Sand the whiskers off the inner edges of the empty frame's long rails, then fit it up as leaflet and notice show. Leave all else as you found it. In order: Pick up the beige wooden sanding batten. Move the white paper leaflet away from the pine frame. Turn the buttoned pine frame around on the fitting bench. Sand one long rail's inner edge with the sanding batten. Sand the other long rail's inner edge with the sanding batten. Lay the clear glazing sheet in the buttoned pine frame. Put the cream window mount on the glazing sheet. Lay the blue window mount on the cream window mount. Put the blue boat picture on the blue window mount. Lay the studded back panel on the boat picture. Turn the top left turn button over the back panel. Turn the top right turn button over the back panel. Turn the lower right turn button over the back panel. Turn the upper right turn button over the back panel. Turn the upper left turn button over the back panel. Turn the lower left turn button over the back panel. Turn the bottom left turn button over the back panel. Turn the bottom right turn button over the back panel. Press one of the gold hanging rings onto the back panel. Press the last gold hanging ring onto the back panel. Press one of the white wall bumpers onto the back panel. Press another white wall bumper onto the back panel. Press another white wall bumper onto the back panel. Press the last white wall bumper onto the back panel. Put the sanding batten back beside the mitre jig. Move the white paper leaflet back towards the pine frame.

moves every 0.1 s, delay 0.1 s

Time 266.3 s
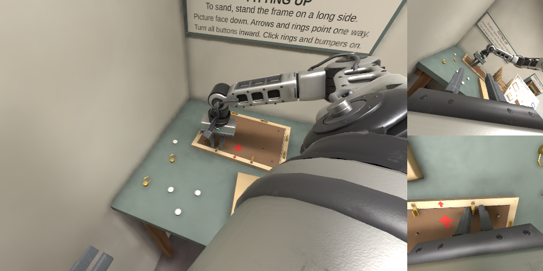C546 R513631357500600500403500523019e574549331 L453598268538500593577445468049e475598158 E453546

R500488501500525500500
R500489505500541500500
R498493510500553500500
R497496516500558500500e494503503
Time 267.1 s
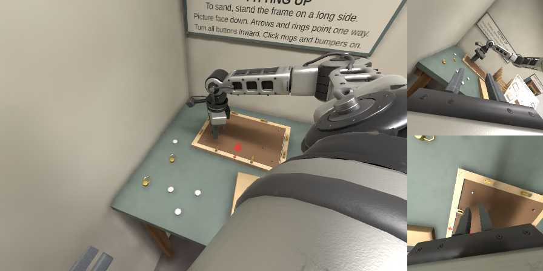C546 R511626369500600499501501600019e570549333 L453598268538500593577445468049e475598158 E453546

R493499539501559500500
R493500538501559500500
R494501535501559500500
R495502530500559500500
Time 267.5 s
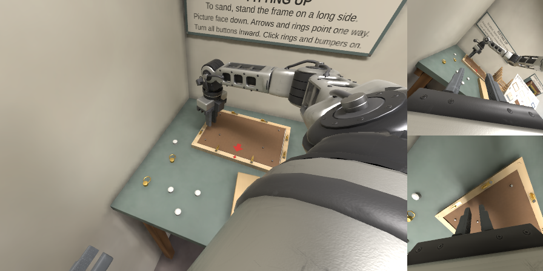C546 R508625385500600500578500563019e560555335 L453598268538500593577445469049e475598158 E453546

R496504524500560500500
R497504518501560500500
R498504513501555499500
R498502507500534500500
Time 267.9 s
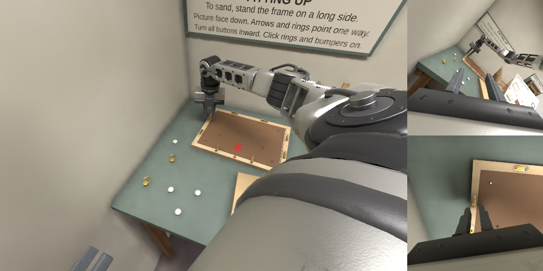C546 R506627395500600500598500480019e549559337 L453598268538500593577445469049e475598158 E453546

R499501503500513500500
hold
hold
R501504500
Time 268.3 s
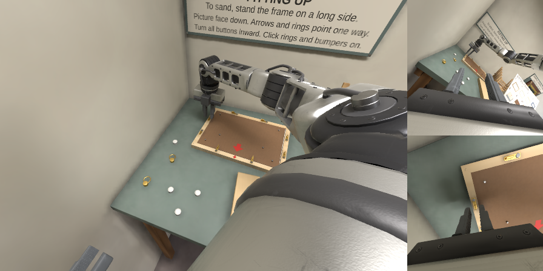C546 R506627396500600500591500460019e546559338 L453598268538500593577445468049e475598158 E453546

R502508501
R501509500
R500507500500499500481
R500504500
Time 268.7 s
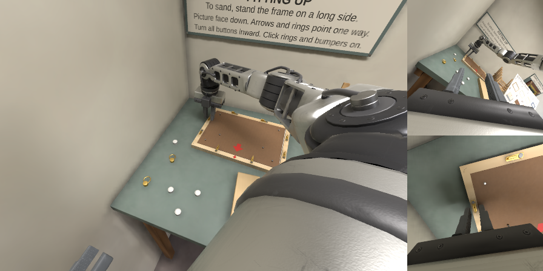C546 R506630396500600500592500460019e545560337 L453598268538500593577445468049e475598158 E453546

R501501500500495500500
R504501499500476500500
R507501499500455500500
R509501500500444500500
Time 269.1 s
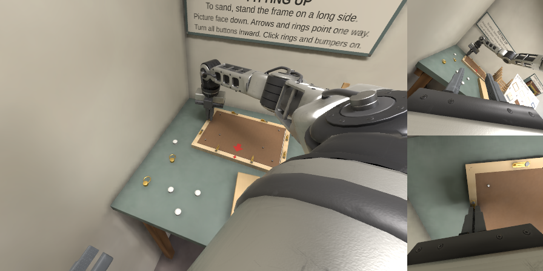C546 R507631396500600500599500483002e545560337 L453598268538500593577445468049e475598158 E453546

R509501502500441500500
R509501504501440500500
R508501506501440500500
R506501507501441499500
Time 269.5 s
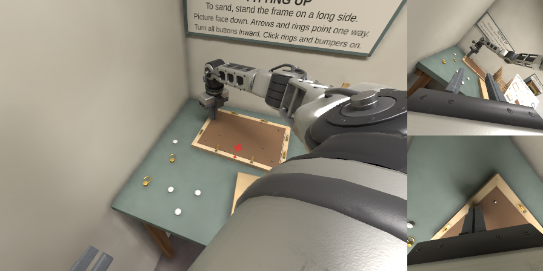C546 R511631397499600500577501564002e548559338 L453598268538500593577445468049e475598158 E453546

R505501508501445499517
R503501505500465500500
R501501502500487500500
hold
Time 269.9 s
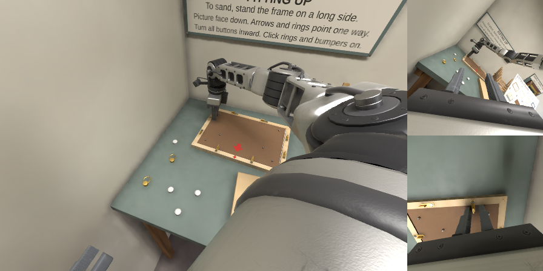C546 R513631399500600500524500597019e546558338 L453598267538500593577445469049e475598158 E453546

R499498500500502500500
R499493500500512500500
R499488499500524500500
R496488493500537500500
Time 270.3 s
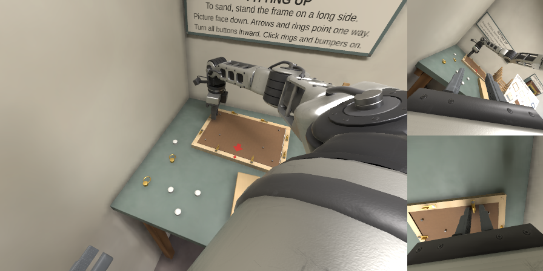C546 R512629399500600500535500594019e547557338 L453598268538500593577445468049e475598158 E453546

R491491486500546500500
R485494476500548500500
R481496469500548500500
R478499465500548500500
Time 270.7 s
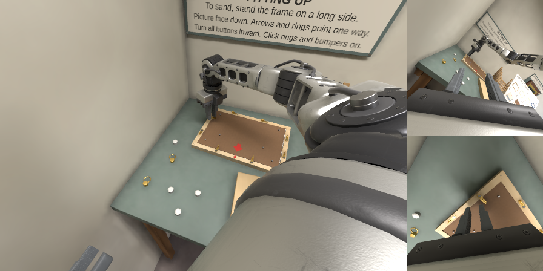C546 R506625390500600501589500545019e554557337 L453598268538500593577445468049e475598158 E453546

R478501465500549500500
R481503470499551500500
R486506478499551501500
R492509487500537501500
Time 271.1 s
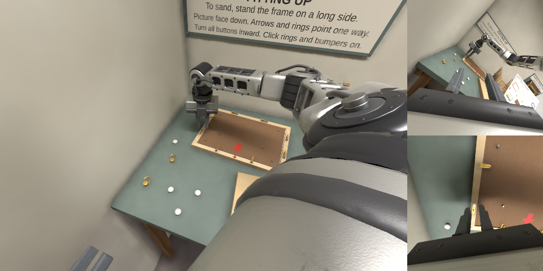C546 R499626378500600500598500483019e556558336 L453598268538500593577445468049e475598158 E453546

R497510495500516500500
R499509499
R500508500499500500481
R500505500
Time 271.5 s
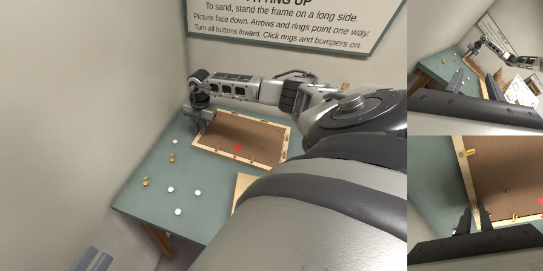C546 R497630376500600500592500460018e555560335 L453598268538500593577445468049e475598158 E453546

R500502500500498500500
R503502500500482500500
R506502499500460500500
R509502500500446500500
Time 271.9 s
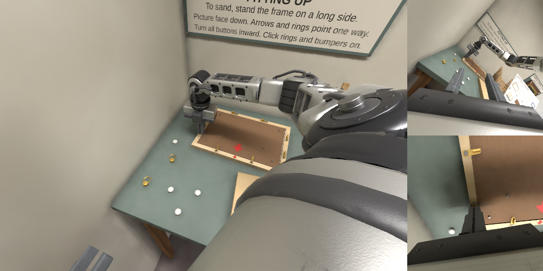C546 R498630376500600500597500477002e555561335 L453598268538500593577445468049e475598158 E453546

R509502502500440500500
R509502504501439500500
R508502505501439500500
R507502507501439499500
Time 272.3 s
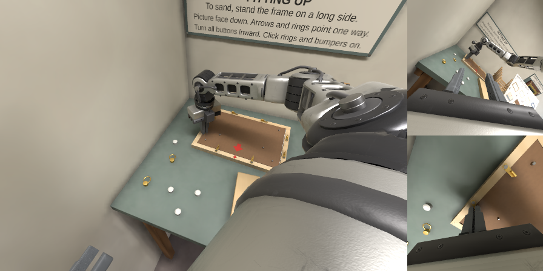C546 R502630377500600500574501567002e558558335 L453598268538500593577445468049e475598158 E453546

R505502508501441499517
R503502506500458500500
R501500503500481500500
R501495501500504500500
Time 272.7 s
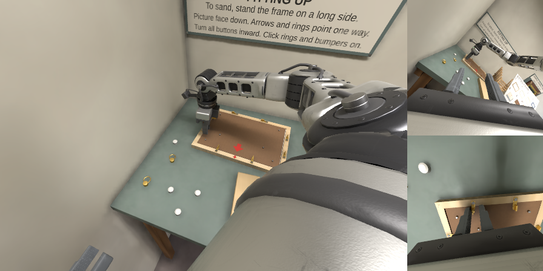C546 R503631378500600500525500597019e558557335 L453598267538500593577445469049e475598158 E453546

R501489500500519500500
R508488497500528500500
R519492492500532500500
R535495486500534500500
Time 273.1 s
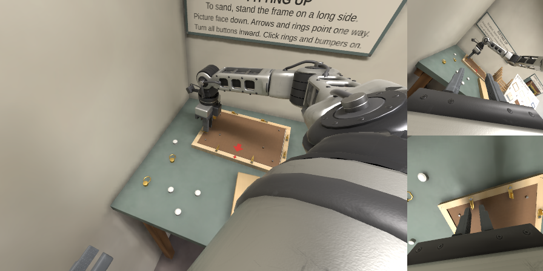C546 R507627377500600500557500582019e563554335 L453598268538500593577445468049e475598158 E453546

R547496481500535500500
R560496475500535500500
R572497470500534500500
R579499467499534500500
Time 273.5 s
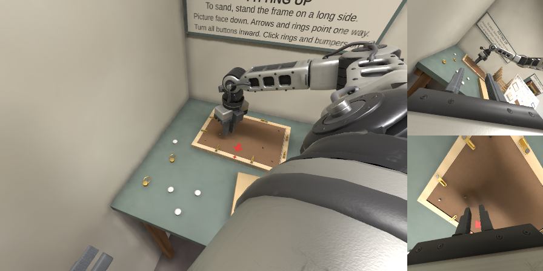C546 R528625368500600501587500549019e577543330 L453598267538500593577445468049e475598158 E453546

R580500466499534500500
R573501471500534500500
R562502476500534500500
R547504481500534500500
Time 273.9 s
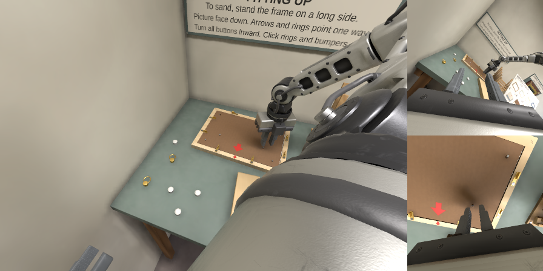C546 R560626355500600500600500500019e588516320 L453598268538500593577445468049e475598158 E453546

R534505486500533500500e504490492
R520507492500524500500
R508509498
R501510499
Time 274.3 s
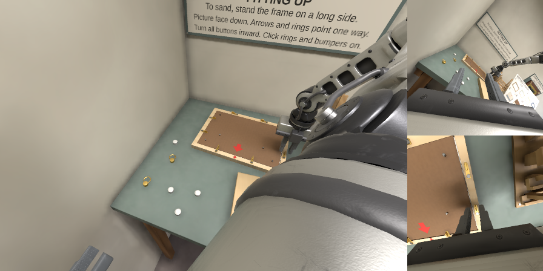C546 R573628350500600501592501460019e589511317 L453598268538500593577445468049e475598158 E453546

R500508500499499500481
hold
R499502501500498500500
R497502501500482500500
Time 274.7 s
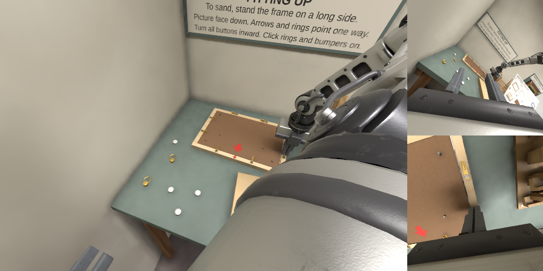C546 R573631350500600500592500460002e589513318 L453598268538500593577445468049e475598158 E453546

R494502502500460500500
R492502501500446500500
R491502499500440500500
R491502497500438500500
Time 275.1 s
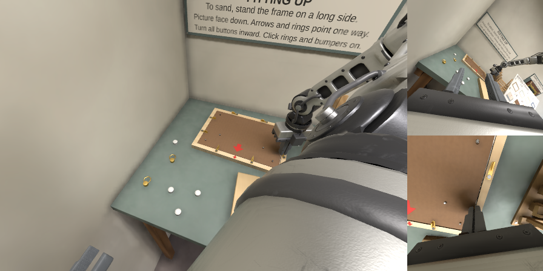C546 R571631350500600500598500517002e589514318 L453598268538500593577445468049e475598158 E453546

R492502495500438500500
R494502494500439500500
R496502493500441500517
R498502495500457500500
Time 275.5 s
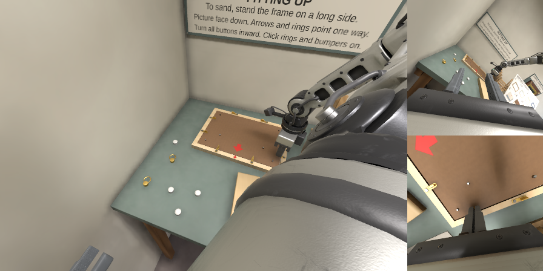C546 R567631347501600500540500592011e589514318 L453598268538500593577445468049e475598158 E453546

R499502498500480500500
R499500499
hold
R500495500500509500500e503498496
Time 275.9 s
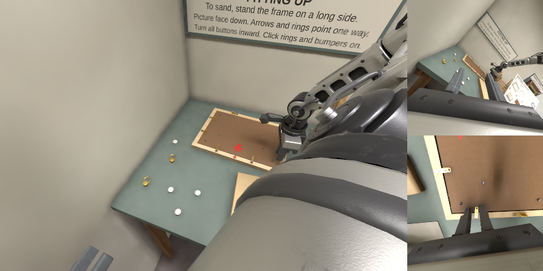C546 R567631347500600500523500597019e589514318 L453598268538500593577445468049e475598158 E453546

R500489501500520501500
R503488505500533500500
R508490512500544500500
R515493522500550500500
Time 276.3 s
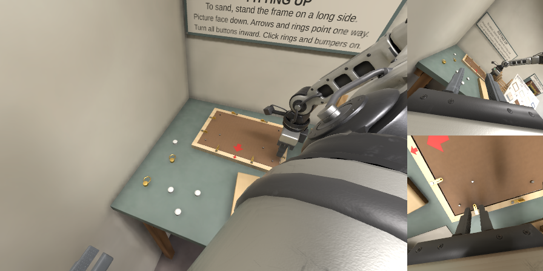C546 R568627348500600500557500582019e590512316 L453598268538500593577445468049e475598158 E453546

R520495532500551500500
R522498537500551501500
R523501538500551501500
R517501527500536500500
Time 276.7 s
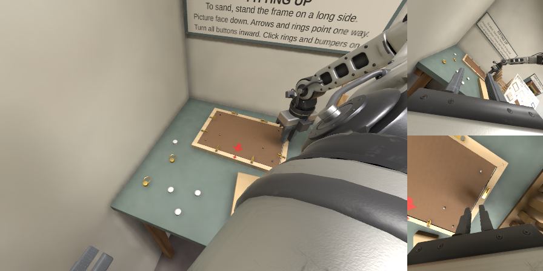C546 R578625364500600500599500511019e590516318 L453598268538500593577445468049e475598158 E453546

R507501511500515499500
R501500501
hold
R501500500500500500500
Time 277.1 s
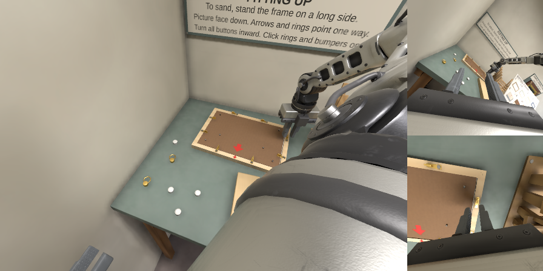C546 R580626367500600500600500497019e589517319 L453598268538500593577445468049e475598158 E453546

R503502505500515500500
R507505512500535500500
R507505511500532500500
R503503505500515500500
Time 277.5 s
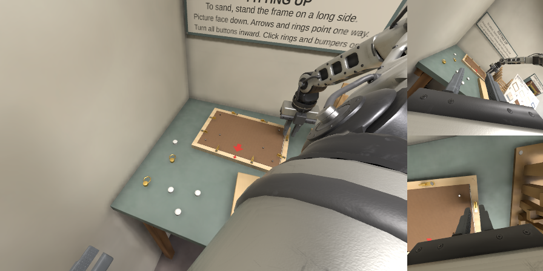C546 R582627370500600500594500466019e589519320 L453598268538500593577445468049e475598158 E453546

hold
hold
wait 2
R501504499
R501508499
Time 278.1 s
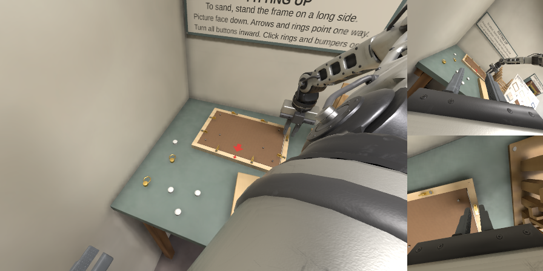C546 R582627370500600500592500460019e588520321 L453598268538500593577445468049e475598158 E453546

R500509500
R500507500500500500481
R500504500500499500500
R499502500500495500500
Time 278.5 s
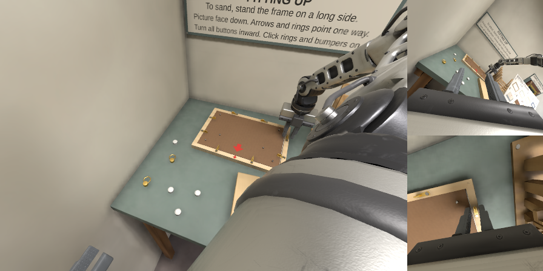C546 R582630370500600500592500460017e588522322 L453598268538500593577445468049e475598158 E453546

R496501501500476500500
R493501501500455500500
R492501500500444500500
R491501498500440500500
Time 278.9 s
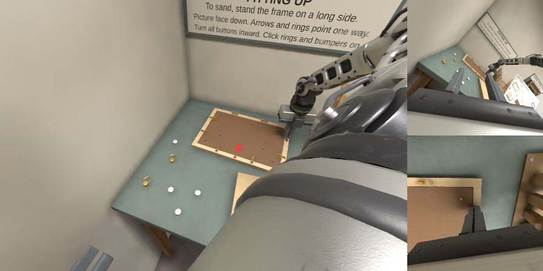C546 R581631370500600500600500493002e588523322 L453598268538500593577445468049e475598158 E453546

R492501496500439500500e503501497
R493501494500440500500e504501496
R495501493500441501500
R497501493500445501517
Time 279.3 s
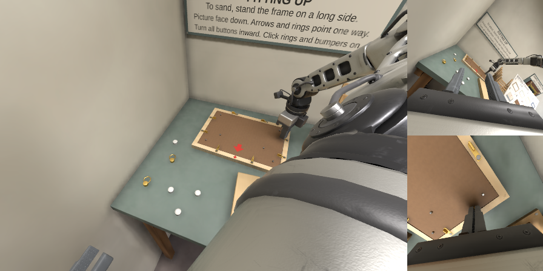C546 R577630369501600500561499579002e589523321 L453598268538500593577445468049e475598158 E453546

R499501495500465500500
R500501498500487500500
hold
R500498500500502500500
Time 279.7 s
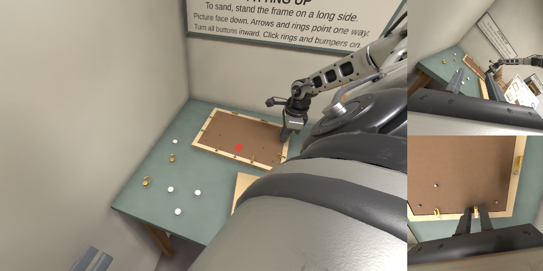C546 R576631367500600500523500597019e589522320 L453598268538500593577445468049e475598158 E453546

R500493500500512500500
R499488502500520500500
R494488513500515500500
R487490527
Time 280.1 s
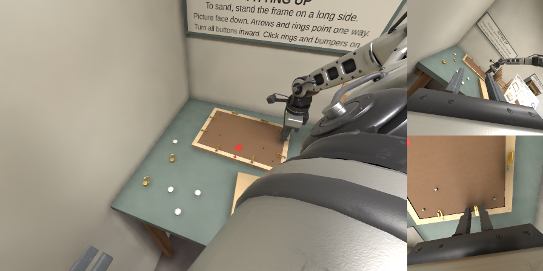C546 R576628367500600500538500592019e590520320 L453598268538500593577445468049e475598158 E453546

R479494545500499500500
R474498555
R476503549500498500500
R483507535
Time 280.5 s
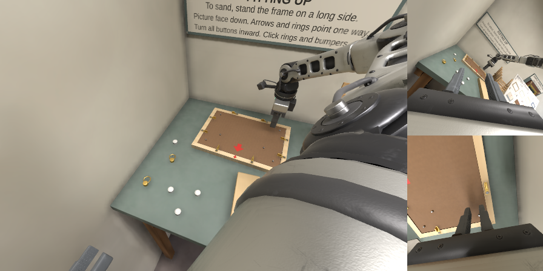C546 R568625385500600500541500591019e585532325 L453598268538500593577445469049e475598158 E453546

R491509518
R497510506
R501509501
R501508500500499500481
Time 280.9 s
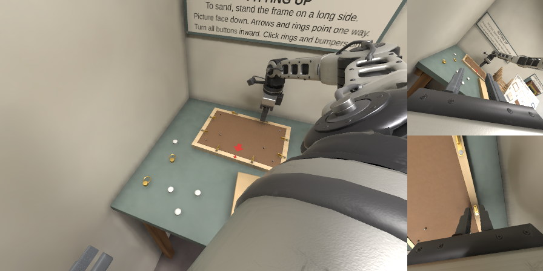C546 R563628394500600500540500592019e577543330 L453598267538500593577445469049e475598158 E453546

hold
R500501500500495500500
R499501497500476500500
R499501494500455500500
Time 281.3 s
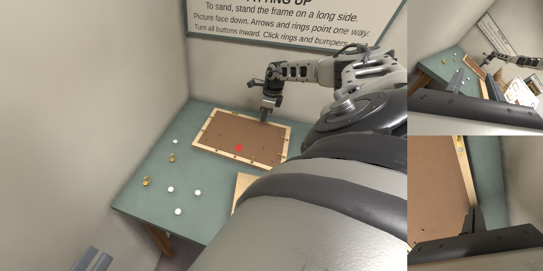C546 R563630394500600500533500594002e577544330 L453598268538500593577445468049e475598158 E453546

R500501492500444500500
R502501492500441500500
R504501492500440500500
R506501493500440500500
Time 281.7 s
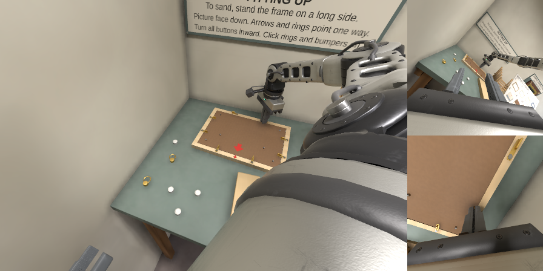C546 R564630391500600500454500589002e580541329 L453598268538500593577445468049e475598158 E453546

R507501495500440500500
R507501496500445499517
R505501498500466499500
R502501500500487500500
